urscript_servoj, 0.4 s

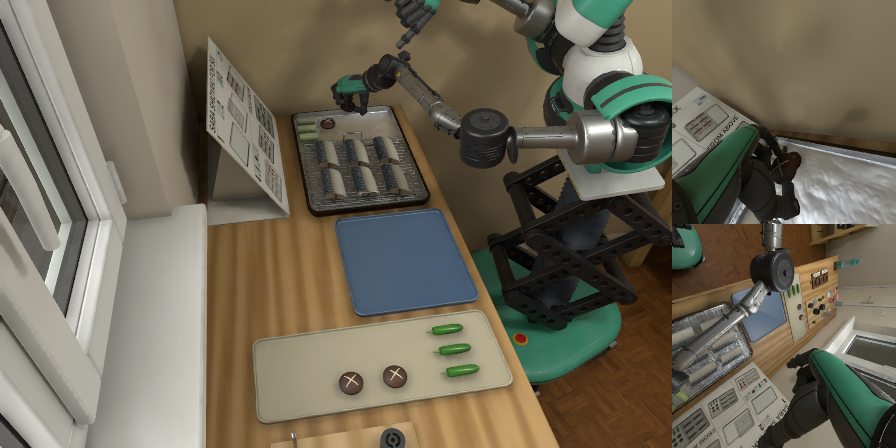R joints 124 10 -59 73 84 -98 -56, 536 32 419, 70 -22 -69, -16 88 -44, 72, tips 15 -12 123, 15 105 124, 6 43 74, -10 40 66, -21 40 59. L joints 95 0 -87 68 51 -52 45, 620 -190 73, 16 -12 -98, -82 54 -20, 23, tips 16 -21 107, 16 -73 108, 6 -45 63, -11 -42 56, -22 -42 51. Torso joints 183. Base. Camera 669 1104 890, -1 -72 -70, -100 1 0
servoj([2.1609, 0.1773, -1.0298, 1.2804, 1.4746, -1.7063, -0.9758]) # right
rq_move(65) # right
set_thumb([0.015, -0.012, 0.123]) # right
set_index([0.015, 0.105, 0.124]) # right
set_middle([0.006, 0.043, 0.074]) # right
set_ring([-0.010, 0.040, 0.066]) # right
set_little([-0.021, 0.040, 0.059]) # right
servoj([1.6590, 0.0073, -1.5097, 1.1878, 0.8937, -0.9045, 0.7926]) # left
rq_move(194) # left
set_thumb([0.016, -0.021, 0.107]) # left
set_index([0.016, -0.073, 0.108]) # left
set_middle([0.006, -0.045, 0.063]) # left
set_ring([-0.011, -0.042, 0.056]) # left
set_little([-0.022, -0.042, 0.051]) # left
set_torso([0.183])
set_base([0.000, 0.000, 0.0000])

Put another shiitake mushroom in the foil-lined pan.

servoj([2.1607, 0.1781, -1.0293, 1.2823, 1.4748, -1.7061, -0.9749]) # right
servoj([1.6129, -0.0789, -1.5223, 1.0749, 0.8797, -0.8220, 0.7309]) # left
rq_move(234) # left
set_thumb([0.017, -0.027, 0.105]) # left
set_index([0.017, -0.068, 0.106]) # left
set_ring([-0.011, -0.043, 0.056]) # left
